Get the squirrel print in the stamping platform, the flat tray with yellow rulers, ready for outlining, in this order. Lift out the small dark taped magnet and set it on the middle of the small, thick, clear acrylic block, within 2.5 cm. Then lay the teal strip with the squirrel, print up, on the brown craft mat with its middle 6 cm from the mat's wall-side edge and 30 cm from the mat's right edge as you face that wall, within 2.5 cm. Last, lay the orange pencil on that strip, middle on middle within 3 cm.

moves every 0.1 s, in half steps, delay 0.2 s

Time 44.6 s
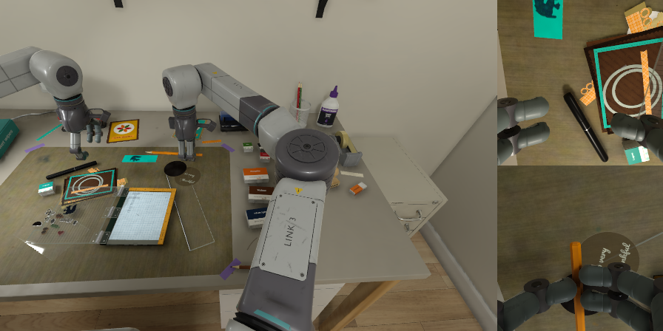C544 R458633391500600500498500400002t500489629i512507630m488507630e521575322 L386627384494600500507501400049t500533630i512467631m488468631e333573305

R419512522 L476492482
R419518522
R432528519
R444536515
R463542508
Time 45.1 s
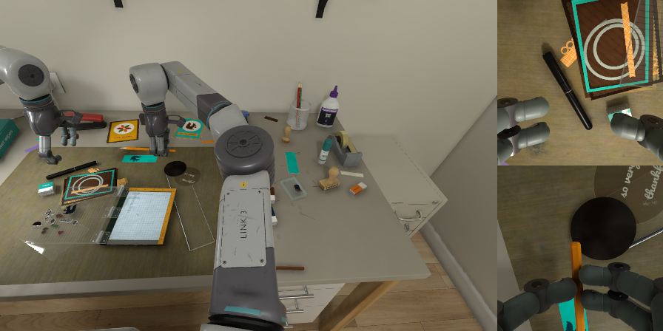C544 R435638398500600500498500400002t500489629i512507630m488507630e496580325 L377625379494600499507500400049t500533630i512467631m488468631e326572301

R484538502
R498530498500500500500
R502518496
R503508494
hold
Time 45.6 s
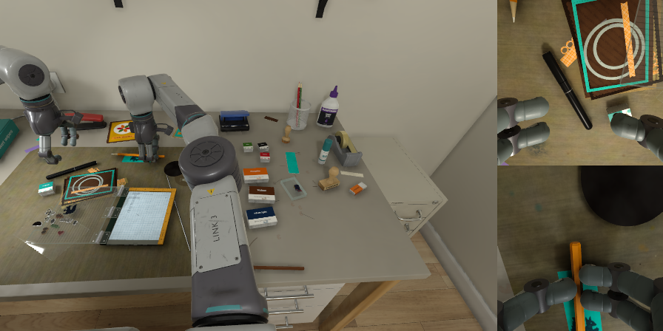C544 R429647399500600499498499400002t500489629i512507630m488507630e488585325 L377625379494600499507500400049t500533630i512467631m488468631e327572301

hold
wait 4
L502496496
hold
R502498496
L502496498
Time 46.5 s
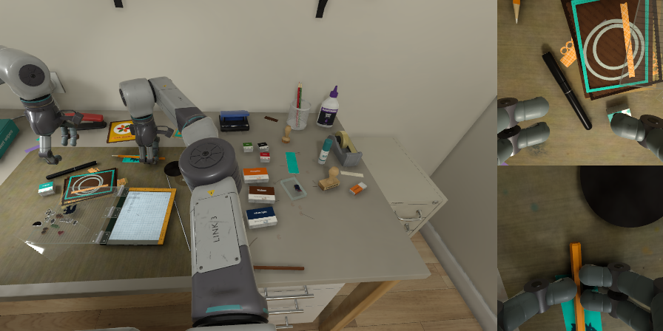C544 R429647399500600500498500400002t500489629i512507630m488507630e488585325 L377625378494600499507500400049t500533630i512467631m488468631e327572301

Ri500499500
Rt500501500i500499500m500499500
R502496496t500499500i500501500m500501500
R502494496t500498500i500502500m500502500
Rt500497500i500503500m500503500
Rt500497500i500504500m500504500
R505492494t500494500i500508500m500508500
R505480494t500496500
